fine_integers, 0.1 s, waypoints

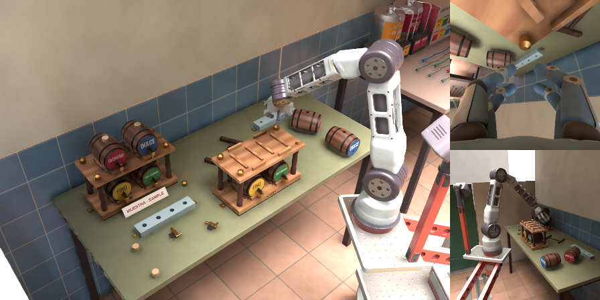R 607 -409 271, -10 -63 -77, 99 -16 0, 27, tips 19 -21 147, 18 22 146, -18 23 146, -18 -23 146. Base. Camera 925 1134 1329, -5 -78 -63, -100 6 0
60681,-40914,27139,19857,16914,-7131,2718,1853,-2075,14664,1842,2243,14639,-1842,2314,14612,-1842,-2323,14622,0,0,0

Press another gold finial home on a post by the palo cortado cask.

60649,-41413,25139,21785,18549,-4260,751,1855,-940,14663,1842,1278,14639,-1842,1451,14612,-1842,-1458,14621,9,2,1
